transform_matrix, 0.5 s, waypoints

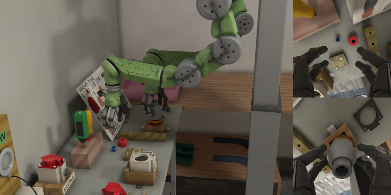R 374 -34 879, 0 0 -100, -49 -87 0, 64, tips 19 -40 146, 18 40 146, -18 40 146, -18 -40 146. L 477 200 909, 0 0 -100, -32 -95 0, 62, tips 18 39 146, 18 -39 146, -18 -39 146, -18 39 146. Base. Camera -68 1493 1582, 28 -89 -37, -96 -28 -4
right matrix: 0.871 -0.491 -0.002 0.374 -0.491 -0.871 -0.004 -0.034 0.000 0.005 -1.000 0.879; gripper: 0.064; thumb: 0.019 -0.040 0.146; index: 0.018 0.040 0.146; middle: -0.018 0.040 0.146; ring: -0.018 -0.040 0.146
left matrix: 0.947 -0.320 0.003 0.477 -0.320 -0.947 -0.003 0.200 0.004 0.001 -1.000 0.909; gripper: 0.062; thumb: 0.018 0.039 0.146; index: 0.018 -0.039 0.146; middle: -0.018 -0.039 0.146; ring: -0.018 0.039 0.146
base: 0.000 0.000 0.000

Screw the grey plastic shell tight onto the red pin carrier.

right matrix: 0.849 0.528 -0.008 0.375 0.528 -0.849 -0.003 -0.034 -0.008 -0.002 -1.000 0.880; gripper: 0.063; thumb: 0.019 -0.039 0.146; ring: -0.018 -0.039 0.146
left matrix: 0.947 -0.320 0.004 0.477 -0.320 -0.947 -0.001 0.200 0.004 0.000 -1.000 0.909; gripper: 0.063; thumb: 0.018 0.040 0.146; index: 0.018 -0.040 0.146; middle: -0.018 -0.040 0.146; ring: -0.018 0.040 0.146
